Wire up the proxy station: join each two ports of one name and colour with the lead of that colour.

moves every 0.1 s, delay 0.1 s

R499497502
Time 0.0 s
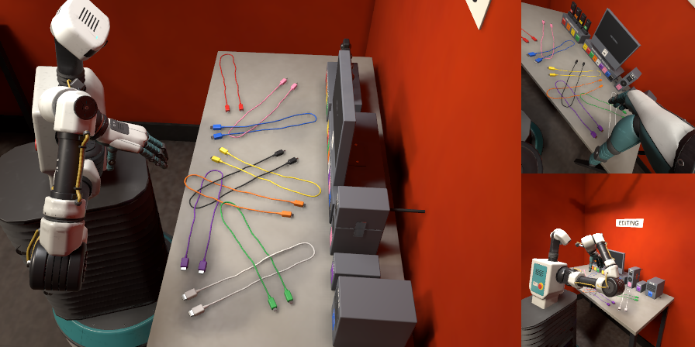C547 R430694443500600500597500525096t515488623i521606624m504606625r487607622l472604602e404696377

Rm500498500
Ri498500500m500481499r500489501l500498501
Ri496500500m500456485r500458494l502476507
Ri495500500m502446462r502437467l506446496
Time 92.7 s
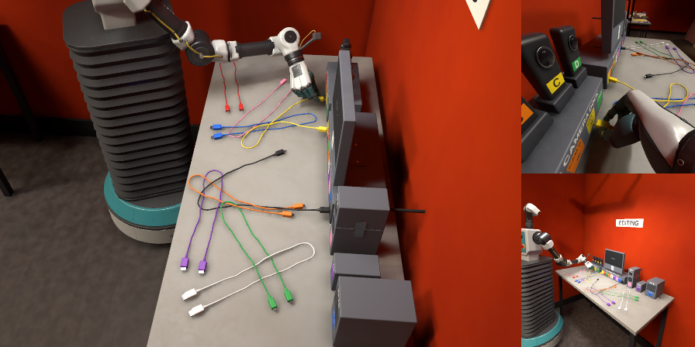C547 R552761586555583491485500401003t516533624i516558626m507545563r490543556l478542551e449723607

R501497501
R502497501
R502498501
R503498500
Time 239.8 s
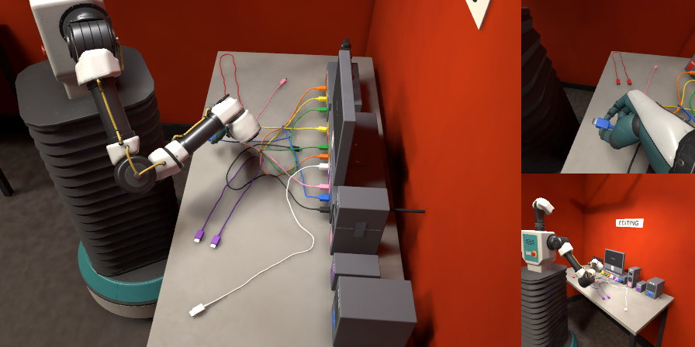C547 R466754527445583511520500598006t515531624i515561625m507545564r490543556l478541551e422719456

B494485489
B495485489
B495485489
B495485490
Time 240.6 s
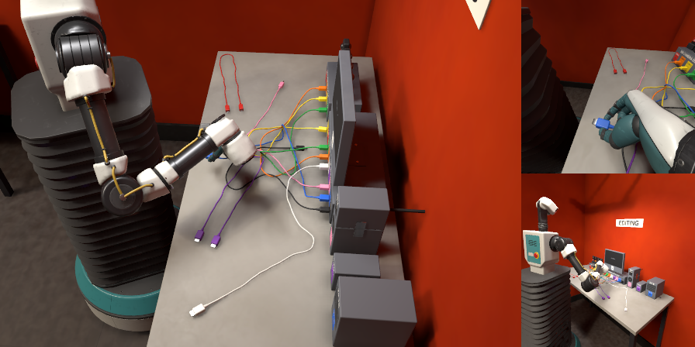C547 R465754507446583515527500596006t515531624i515561625m507545564r490543556l478541551e416719440

B496490493
B497491494
B498493495
B498495496
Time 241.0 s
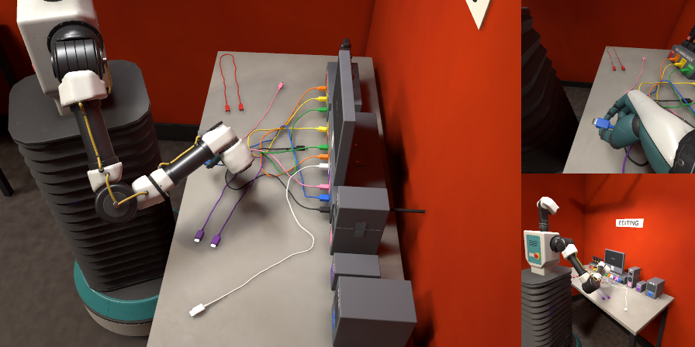C547 R465754501446583516529500596006t516531624i515561625m507545564r490543556l478541551e414719434

B499496497
hold
hold
hold
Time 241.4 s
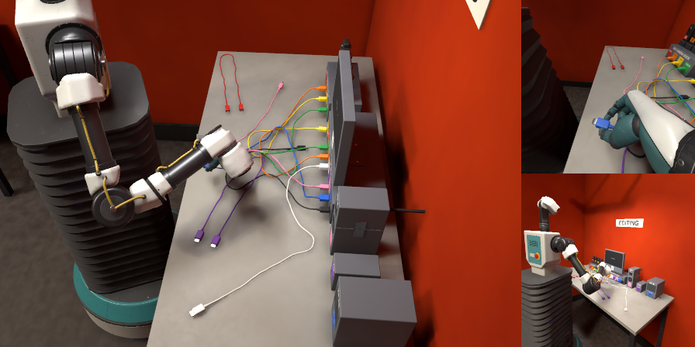C547 R464754498447583517530500596006t516531624i515561625m507545564r490543556l478541551e413719432

hold
hold
R509498492499504498500
R519497484499509496500
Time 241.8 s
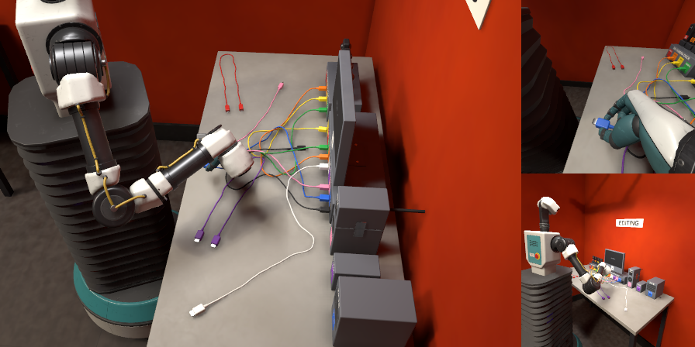C547 R465754499447583517529500596006t516531624i515561625m507545564r490543556l478541551e414719432

R527496476498514494500
R531496472497517493500
R533495470495521492500
R533495471495522492500
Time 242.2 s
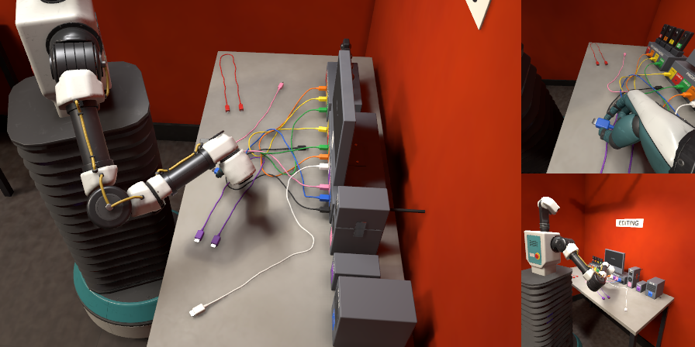C547 R475753490456587523545500589006t516531624i515561625m507545564r490543556l478541551e415707421

R521496483497515495500t502509498i501491498m500500499
Rt502511497i501490497
R501499501t502513497i502488496
Rt501507498i501493497l500501499
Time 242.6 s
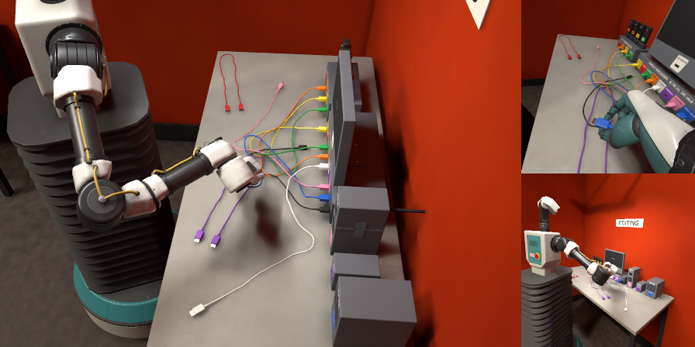C547 R484752482467591527563500578006t517532624i515561626m507545563r490543556l478541551e416695413

Ri501493498l500501500
R500498500499501499500
R510498491497509498500
R522497480495519496500
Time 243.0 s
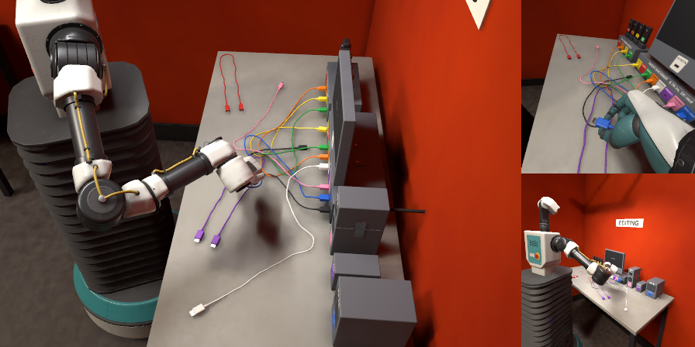C547 R484752482468591526563500577006t517532624i515561625m507544563r490543556l478542551e416694413

R530496473494525495500
R532495473494527495500i501491497
R532495475494528495500t501509498i502490497
R529496477495527496500t501511497i502488496
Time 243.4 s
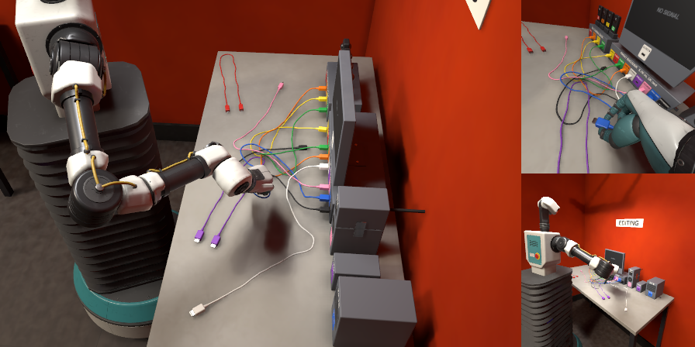C547 R495751472481594527584501554006t517532624i515561625m507544563r490543556l478542551e417682408

R520497484497519497500t501513496i502487496
R509498493498509499500t501515496i502485495
Rt501514496i502486495l500500499
Rt500508498i501491497m500501499
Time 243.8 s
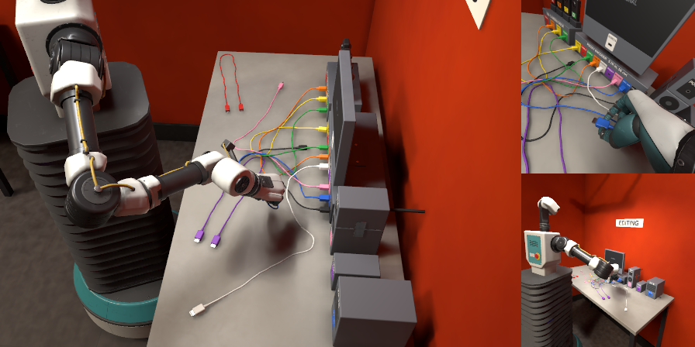C547 R504750465492596526595500531005t517532624i515561625m507544563r490543556l478542551e416684408

Rt500506498i501493498m500501500
Rl501500500
Rt500507498
R499499501l501499501
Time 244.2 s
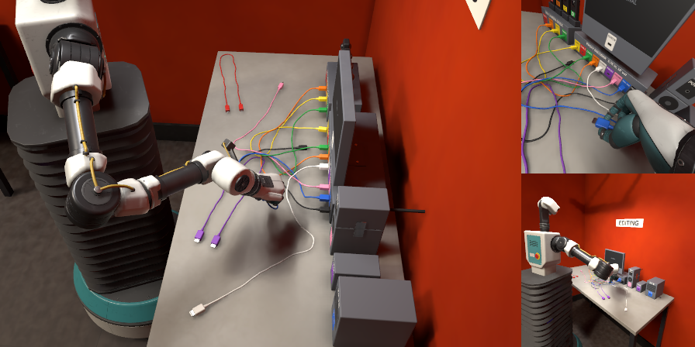C547 R504750465492596526595500530007t517531624i515561625m507545563r490543556l478542551e415684408

hold
hold
R511498491499512500500
R522498480497523500500
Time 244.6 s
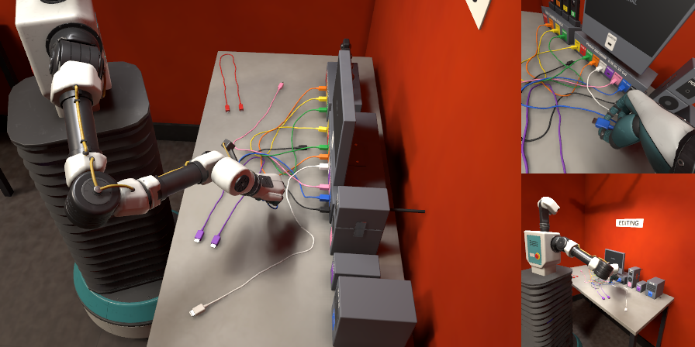C547 R504750465492596526595500530007t516531624i515561625m507545563r490543556l479541551e415684408

R527498472497529499500
R524498470497529499500t500509498i501491497
R520499467498529500500t501511497i502489496
R515500468499528500500t501513497i502488496l500501500
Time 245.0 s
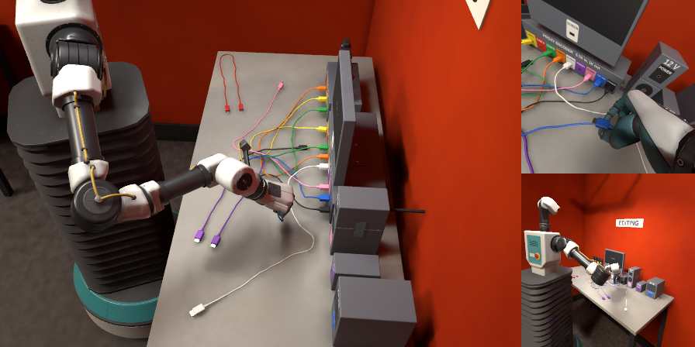C547 R514750454501597524600500496007t516531624i515561625m507545563r490543556l479541551e414695413

R509500478500519499500t501514496i502486496
R503499491t501516495i503485495
Rt500513496i502486495
Rt500508498i501491497r500500499
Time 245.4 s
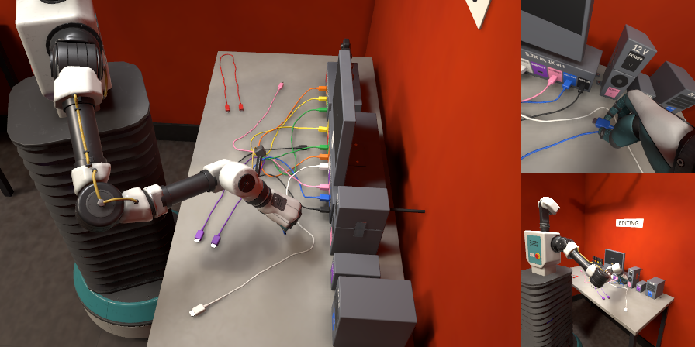C547 R518751445508597523595500469006t516532624i516561625m507545563r490543556l478542551e414698415

Rt500506498i501493498
R500499500
R502500489500509500500t500507498r500500501
R503502474501520500500
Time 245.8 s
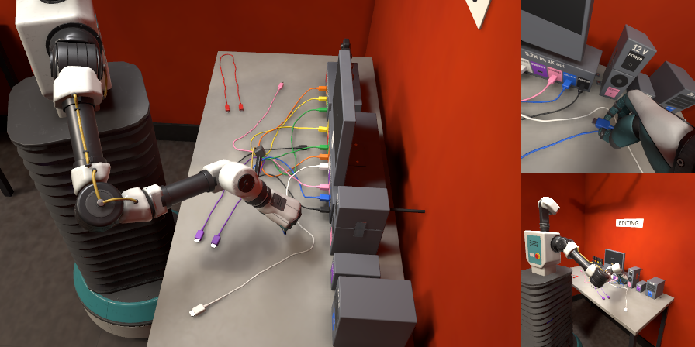C547 R518751445508597523595500470007t516531624i516561625m507545563r490543556l478542551e414698414

R503504464502527499500
R502505460503529498500
R502505460504529497500
R501504461504528496500
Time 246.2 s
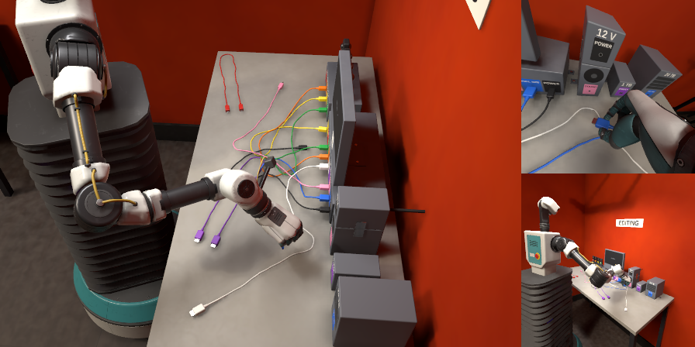C547 R520753432516596522580500441007t516531624i516561625m507545563r490543557l478542551e413698414

R501503473502519497500
R500500488500509498500
hold
hold
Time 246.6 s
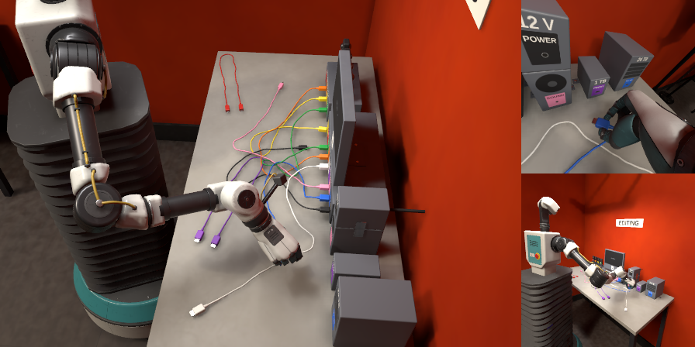C547 R520754420526595520561500421007t516531624i516561625m507545563r490543557l478542551e413698414

hold
R500499499500501500500
R500501484502510498500
R501503471503519496500
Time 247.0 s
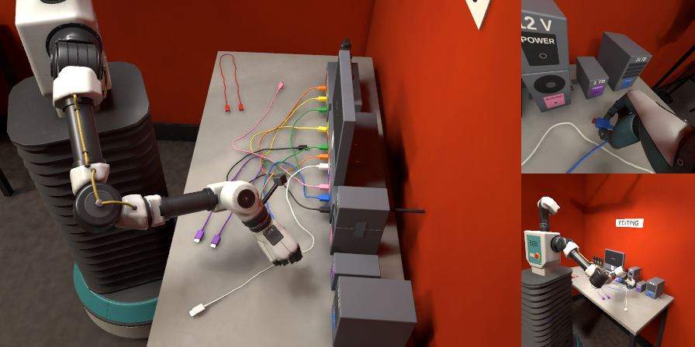C547 R520754419527594519560500420007t516531624i516561625m507545563r490543557l478542551e413698414

R500502476502515496500
R500500491501507498500
hold
hold
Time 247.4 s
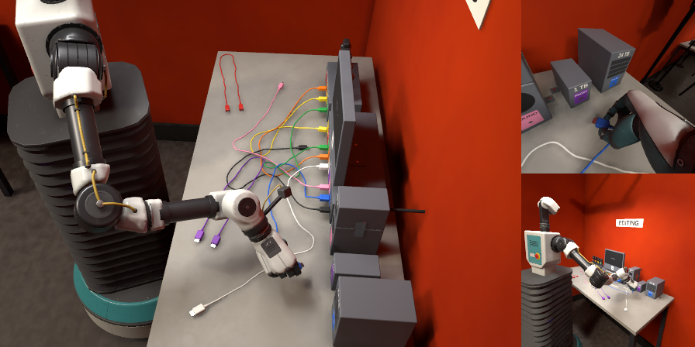C547 R521756411534593517545500411007t516531624i516561625m507545563r490543557l478542551e413699415

hold
hold
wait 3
R500501483501510497500
R501503468502518494500
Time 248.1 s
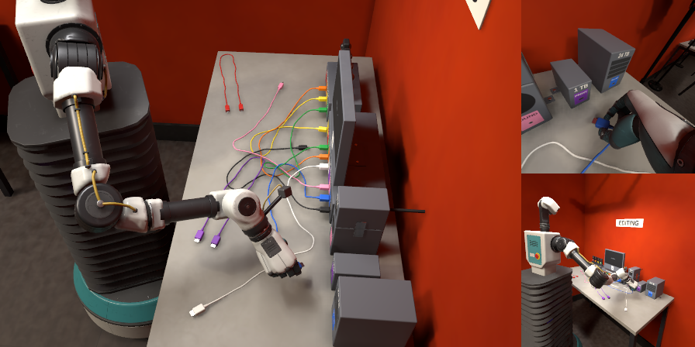C547 R521756411534592517544500410007t516531624i516561625m507545563r490543557l478542551e413699415

R501503473502515495500
hold
R499498500500502499500
R499498502
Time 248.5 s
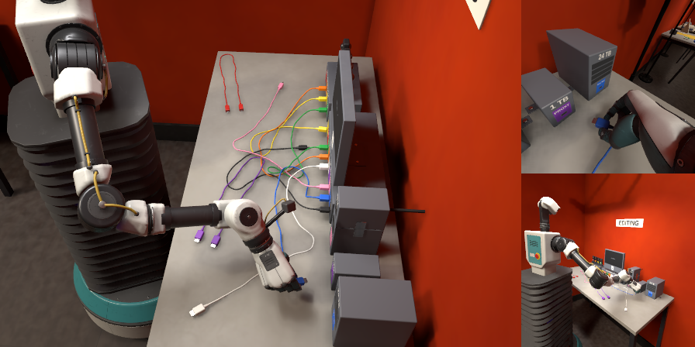C547 R522757402542590513528500404007t516531624i516561625m507545563r490543557l478542551e414701416

Rt501507498m500499501l500499500
hold
R499498499
R500501486500507497500
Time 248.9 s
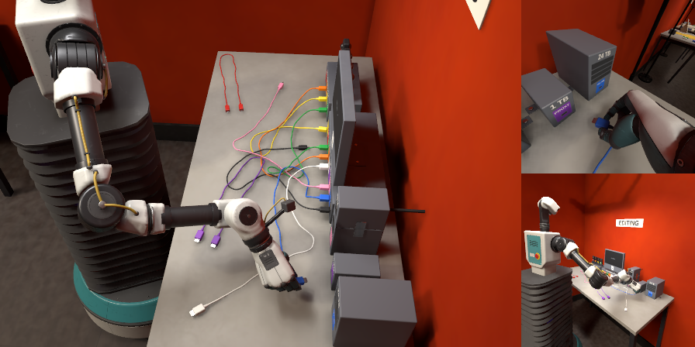C547 R522757402542590512528500404006t517531624i516561625m507544564r490543557l478541551e414701416

R501503470501515494500
R501503474501514495500
R501500488
R500499499
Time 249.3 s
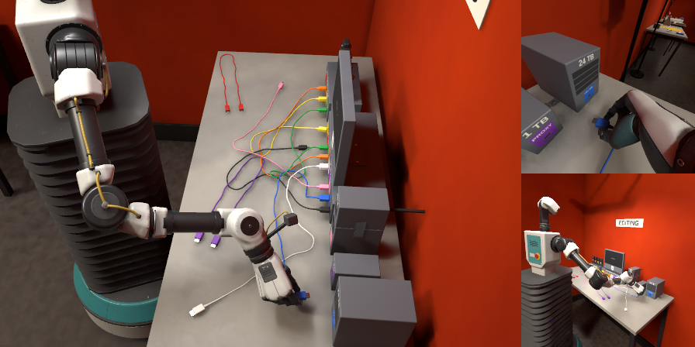C547 R522758393548587506513500401006t517531624i516561625m507544564r490543557l478541551e415703418

hold
hold
R503500486500506497500
R508503473500512494500
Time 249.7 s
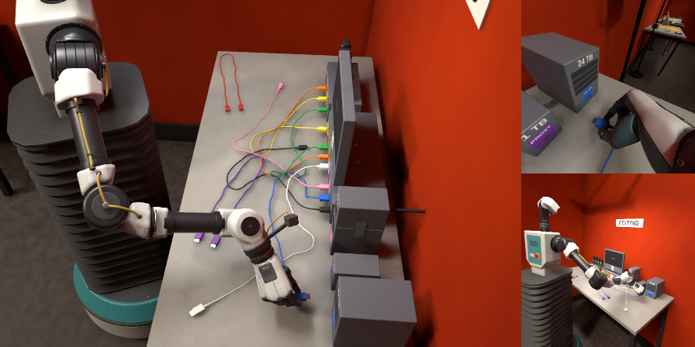C547 R523758393549587506512500401006t517531624i516561625m507544564r490543557l478541551e415704419

R513505473500513494500
R515504482500510495500t500508498i500492497
R510501492t500510498i501490497m500501499r500500499
R504499498t500508498i501492497
